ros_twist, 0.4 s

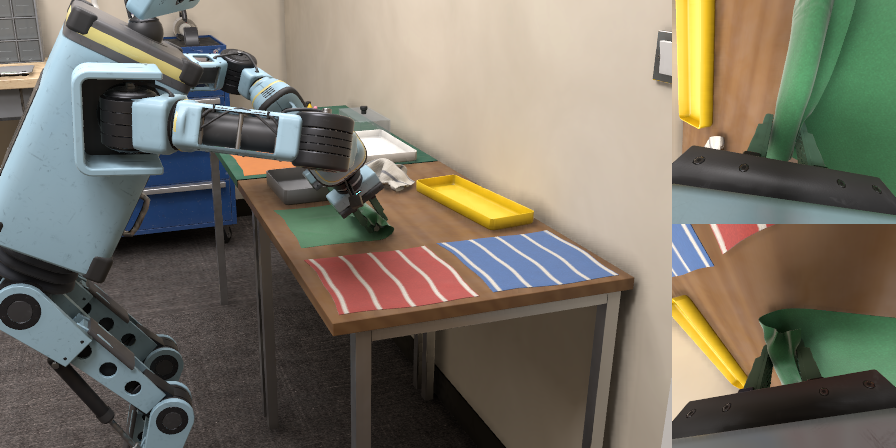R 575 -90 806, 54 17 -82, -84 0 -55, 30. L 577 79 807, 55 -18 -82, -83 0 -56, 30. Base. Camera 9 -1609 1381, 28 90 -34, 95 -30 -1

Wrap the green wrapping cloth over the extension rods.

right_twist: {linear: {x: -0.003, y: 0.001, z: 0.004}, angular: {x: 0.00, y: -0.46, z: 0.00}}
right_gripper: {position: 0.024}
left_twist: {linear: {x: -0.004, y: 0.000, z: 0.003}, angular: {x: -0.02, y: -0.46, z: 0.01}}
left_gripper: {position: 0.024}
cmd_vel: {linear: {x: 0.000, y: 0.000}, angular: {z: 0.000}}
